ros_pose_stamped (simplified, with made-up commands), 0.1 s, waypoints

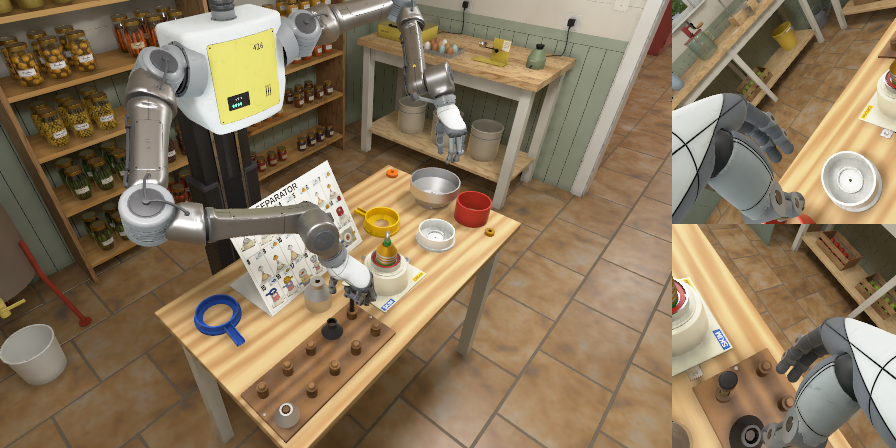R 633 -142 160, -27 -1 -96, 84 48 -24, 56, tips 13 14 134, 25 87 136, 7 87 136, -11 44 71. L 542 407 282, 0 0 -100, -91 41 0, 42, tips 14 -21 134, 26 -80 135, 7 -80 135, -11 -44 71. Base. Camera 1123 -688 971, -54 56 -63, 72 69 -1
right_pose: {position: {x: 0.6333, y: -0.1425, z: 0.1597}, orientation: {x: -0.504, y: -0.853, z: 0.074, w: 0.115}}
right_gripper: {position: 0.0565}
right_thumb: {thumb_x: 0.0126, thumb_y: 0.0143, thumb_z: 0.1344}
right_index: {index_x: 0.0255, index_y: 0.0871, index_z: 0.1356}
right_middle: {middle_x: 0.0068, middle_y: 0.0868, middle_z: 0.1360}
right_ring: {ring_x: -0.0105, ring_y: 0.0435, ring_z: 0.0713}
left_pose: {position: {x: 0.5421, y: 0.4073, z: 0.2822}, orientation: {x: -0.541, y: 0.841, z: 0.000, w: 0.003}}
left_gripper: {position: 0.0425}
left_thumb: {thumb_x: 0.0138, thumb_y: -0.0214, thumb_z: 0.1341}
left_index: {index_x: 0.0257, index_y: -0.0803, index_z: 0.1352}
left_middle: {middle_x: 0.0067, middle_y: -0.0799, middle_z: 0.1355}
left_ring: {ring_x: -0.0111, ring_y: -0.0438, ring_z: 0.0712}
base: {forward: 0.0000, left: 0.0000, turn_left: 0.000}

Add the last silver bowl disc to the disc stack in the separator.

right_pose: {position: {x: 0.6510, y: -0.2143, z: 0.1320}, orientation: {x: -0.523, y: -0.841, z: 0.076, w: 0.113}}
right_gripper: {position: 0.0569}
right_thumb: {thumb_x: 0.0130, thumb_y: 0.0139, thumb_z: 0.1345}
right_index: {index_x: 0.0255, index_y: 0.0873, index_z: 0.1356}
right_middle: {middle_x: 0.0068, middle_y: 0.0860, middle_z: 0.1360}
right_ring: {ring_x: -0.0105, ring_y: 0.0435, ring_z: 0.0714}
left_pose: {position: {x: 0.5424, y: 0.4073, z: 0.2822}, orientation: {x: -0.542, y: 0.840, z: 0.001, w: 0.002}}
left_gripper: {position: 0.0427}
left_thumb: {thumb_x: 0.0138, thumb_y: -0.0215, thumb_z: 0.1341}
left_index: {index_x: 0.0257, index_y: -0.0800, index_z: 0.1351}
left_middle: {middle_x: 0.0067, middle_y: -0.0800, middle_z: 0.1355}
left_ring: {ring_x: -0.0111, ring_y: -0.0441, ring_z: 0.0704}
base: {forward: -0.0004, left: 0.0001, turn_left: 0.000}
